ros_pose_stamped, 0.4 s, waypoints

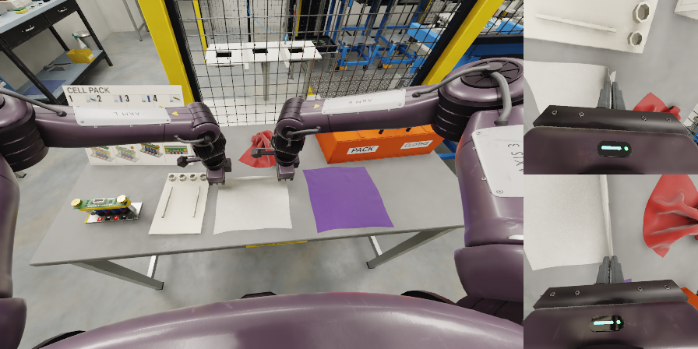R 538 -116 70, 19 0 -98, 98 -2 19, 3. L 544 93 69, 19 0 -98, 98 -3 19, 3. Base. Head -6 53. Camera 131 -8 625, 60 -6 -80, -10 -100 0
right_pose: {position: {x: 0.5382, y: -0.1159, z: 0.0700}, orientation: {x: 0.711, y: 0.696, z: 0.069, w: 0.067}}
right_gripper: {position: 0.0028}
left_pose: {position: {x: 0.5439, y: 0.0931, z: 0.0686}, orientation: {x: 0.713, y: 0.695, z: 0.068, w: 0.067}}
left_gripper: {position: 0.0028}
base: {forward: 0.0000, left: 0.0000, turn_left: 0.000}
head: {pan: -0.099, tilt: 0.919}

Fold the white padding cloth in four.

right_pose: {position: {x: 0.5083, y: -0.1150, z: 0.0813}, orientation: {x: 0.708, y: 0.693, z: 0.096, w: 0.092}}
right_gripper: {position: 0.0057}
left_pose: {position: {x: 0.5149, y: 0.0940, z: 0.0804}, orientation: {x: 0.710, y: 0.692, z: 0.094, w: 0.090}}
left_gripper: {position: 0.0059}
base: {forward: -0.0001, left: 0.0001, turn_left: 0.000}
